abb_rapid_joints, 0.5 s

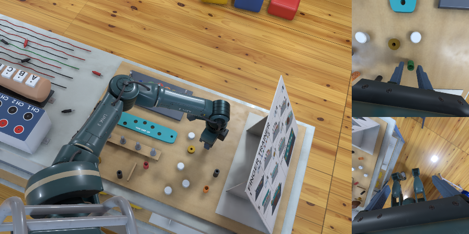R joints 118 37 -87 117 -61 97 -98, 335 -109 328, 0 0 -100, 0 -100 0, 110. L joints 79 54 -94 77 -94 76 -26, 520 370 48, 1 0 -100, 77 64 1, 34. Torso joints 354. Base. Camera 150 -115 1217, 21 45 -87, 95 -31 7
T_ROB_R: MoveAbsJ [117.7,37.3,-87.1,117.3,-61.1,96.8,-97.5], vmax, fine, tool0;
T_ROB_R: g_MoveTo 110.0;
T_ROB_L: MoveAbsJ [79.0,54.0,-94.1,77.1,-93.9,75.7,-26.3], vmax, fine, tool0;
T_ROB_L: g_MoveTo 33.8;
Set_torso [353.8];
Set_base [0.0,0.0,0.0];

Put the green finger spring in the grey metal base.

T_ROB_L: MoveAbsJ [77.7,53.4,-94.3,76.2,-94.3,74.2,-26.5], vmax, fine, tool0;
Set_base [0.0,-0.1,0.0];
